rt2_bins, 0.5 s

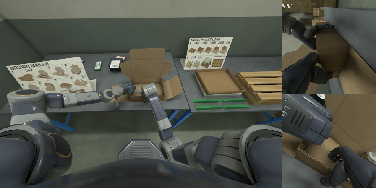R 475 -23 21, -11 1 -99, 99 4 -10, 66, tips 15 6 124, 20 87 125, 5 85 125, -12 82 121, -27 84 109. L 549 81 47, 79 -1 -61, -5 100 -8, 0, tips 15 -41 123, 23 -54 125, 7 -54 124, -10 -43 56, -22 -42 51. Base. Head 0 57. Camera 98 1 648, 54 0 -84, 0 -100 0

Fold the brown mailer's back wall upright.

0 128 128 128 128 128 128 83 128 128 128 128 128 128 128 128 128 128 128 128 128 128 128 124 127 119 129 113 128 255 126 129 129 128 128 128 128 128 128 128 128 128 128 128 128 128 128 128 128 128
